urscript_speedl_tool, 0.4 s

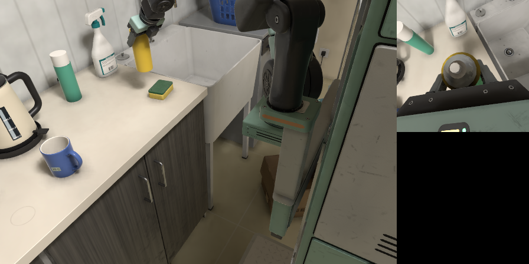R -232 412 1045, -47 76 45, 69 0 73, 62. Camera 1510, -3 63 78, 100 5 0

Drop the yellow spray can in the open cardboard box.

speedl(in_tool([-0.031, 0.243, 0.021, -0.31, -0.01, 0.38]), a=5)
rq_move(136)
